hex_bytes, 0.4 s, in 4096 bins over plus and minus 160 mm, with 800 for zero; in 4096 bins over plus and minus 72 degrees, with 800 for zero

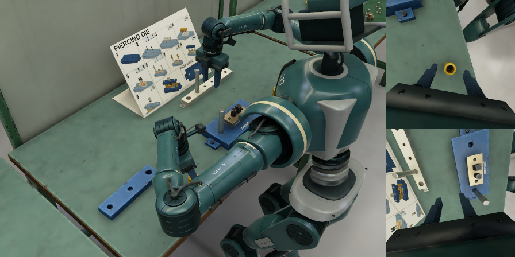R 66 830 1149, 0 100 0, 75 0 -66, 42. L -2 917 797, 32 94 11, 33 0 -95, 63. Base. Camera 1834, 0 68 73, 100 0 0

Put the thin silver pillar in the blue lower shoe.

A8B3CD7EE8008008009F18008008008008008006D8800800800
